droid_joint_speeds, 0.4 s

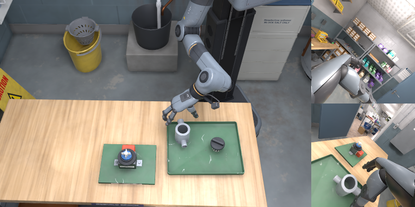R joints -13 16 3 113 -21 -104 91, 365 -466 126, 0 0 -100, -16 -99 0, 96, tips 17 -13 122, 29 105 124, 6 107 125, -13 40 67. L joints 21 37 -9 119 -127 40 -98, 563 22 496, 25 -96 -12, -97 -25 -2, 96, tips 17 13 122, 29 -106 123, 6 -107 125, -18 -107 121. Torso joints 781. Base. Camera 1009 -779 1222, -55 18 -81, 34 94 -2

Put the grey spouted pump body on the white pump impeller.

[0.05, 0.00, -0.02, -0.17, 0.00, 0.12, 0.05, 0.06, -0.001, 0.011, 0.005, -0.004, -0.015, 0.003, 0.000, -0.015, 0.001, 0.000, 0.000, 0.000, 0.00, 0.00, 0.00, 0.00, 0.00, 0.00, 0.00, 0.00, 0.000, 0.000, 0.000, 0.000, 0.000, 0.000, 0.000, 0.000, 0.000, 0.000, 0.000, 0.000, 0.000, 0.000, 0.000, 0.000]
